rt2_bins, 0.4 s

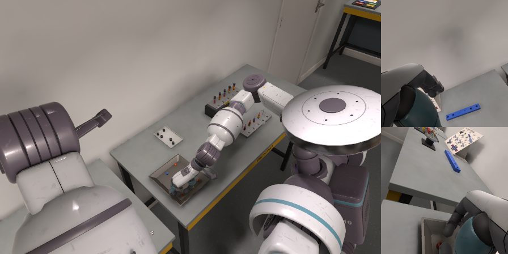R 538 75 23, 6 7 -100, 62 78 9, 3, tips 24 41 133, 26 76 136, 9 54 93. L 502 515 675, 0 0 -100, -100 0 0, 119, tips 21 14 152, 30 -130 154, 6 -130 154. Base. Camera 100 610 1130, 41 -59 -70, -83 -56 -2

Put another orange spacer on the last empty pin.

0 127 129 118 128 128 128 248 128 128 128 128 128 128 128 128 128 128 128 128 128 128 128 0 128 128 128 128 128 128 128 128 128 128 128 128
